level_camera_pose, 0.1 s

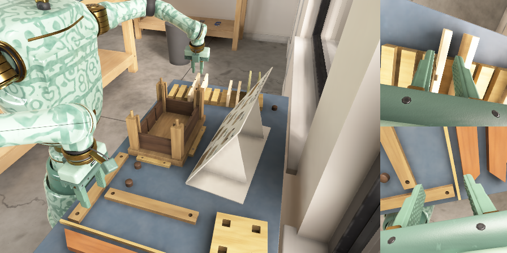R -232 527 435, 0 100 -1, -31 -1 -95, 56. L 38 578 1228, 4 98 21, 98 1 -22, 27. Base. Camera 682, 0 60 80, 100 0 0
R442632359500600499469499405056 L510645557504598521598501478027 B500500500

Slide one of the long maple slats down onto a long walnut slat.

L510651557504598521598501478027
